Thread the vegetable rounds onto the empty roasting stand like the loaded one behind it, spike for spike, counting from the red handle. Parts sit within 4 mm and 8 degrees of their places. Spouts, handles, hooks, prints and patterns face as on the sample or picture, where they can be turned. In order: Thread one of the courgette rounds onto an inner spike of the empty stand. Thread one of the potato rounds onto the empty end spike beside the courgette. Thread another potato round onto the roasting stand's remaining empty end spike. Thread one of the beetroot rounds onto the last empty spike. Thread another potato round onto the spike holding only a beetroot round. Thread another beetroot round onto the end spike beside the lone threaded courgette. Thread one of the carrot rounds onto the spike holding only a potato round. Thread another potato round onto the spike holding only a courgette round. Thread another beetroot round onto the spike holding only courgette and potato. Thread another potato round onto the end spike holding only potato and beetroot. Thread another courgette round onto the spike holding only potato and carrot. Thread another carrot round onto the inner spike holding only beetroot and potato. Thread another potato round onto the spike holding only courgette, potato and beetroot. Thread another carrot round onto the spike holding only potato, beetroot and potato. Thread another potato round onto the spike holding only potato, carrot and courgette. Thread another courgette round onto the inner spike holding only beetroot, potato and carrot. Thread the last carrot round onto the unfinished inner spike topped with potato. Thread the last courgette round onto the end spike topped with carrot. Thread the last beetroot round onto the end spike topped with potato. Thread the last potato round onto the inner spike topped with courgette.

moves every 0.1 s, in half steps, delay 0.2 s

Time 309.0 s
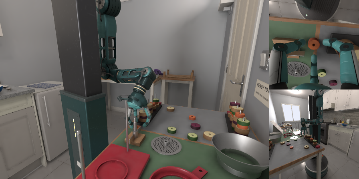C514 R506584412500600500576500565048t500468652i529516652m472516652e466523461

Rt500505500i496498500m504498500
Ri496498500m504498500
Rt500505500i496498500m504498500
Rt500505500i496498500m504498500
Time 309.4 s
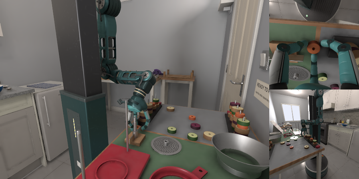C514 R506587412500600500577501564037t500474652i524514652m476514652e466523461

Rt500499500i496498500m501500500
R500496500t500504498i495497498m506497498
R500482500t500513494i485491492m517490492
R498464501500498500500t500521490i477487486m525485485
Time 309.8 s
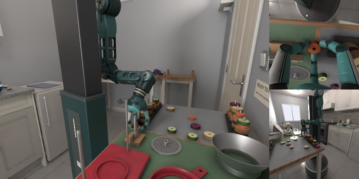C514 R506586412500600500577500564033t500476653i521512653m478513653e466523461

R495440510500490500500t500516493i481489490m521488489
R487424519500482500500
R482424528500474500500t500516493i481489489m521488488
R479432537500468500500t500518491i478487487m524486486
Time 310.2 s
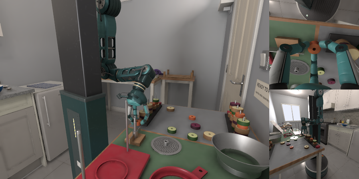C514 R505575414500600500572501569030t500478652i520512652m479512652e463523462

R481444542500464500500t500520490i475486485m526485484
R487454543501464502500t500521490i474485485m527484483
R497462542501464502500i474485484
R507468542502464499500
